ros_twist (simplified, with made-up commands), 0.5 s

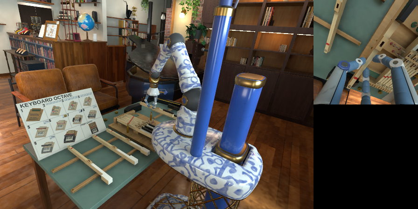R 478 -215 126, 1 -2 -100, -3 100 -2, 23, tips 0 -8 147, 20 14 146, -22 13 146. Base. Camera -282 758 650, 55 -74 -38, -78 -62 8

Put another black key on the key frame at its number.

twist: {linear: {x: 0.010, y: 0.201, z: -0.038}, angular: {x: -0.02, y: 0.00, z: 0.02}}
gripper: {position: 0.008}
thumb: {thumb_x: 0.000, thumb_y: 0.000, thumb_z: 0.000}
index: {index_x: 0.000, index_y: 0.000, index_z: 0.000}
middle: {middle_x: 0.000, middle_y: 0.000, middle_z: 0.000}
cmd_vel: {linear: {x: 0.000, y: 0.000}, angular: {z: 0.000}}
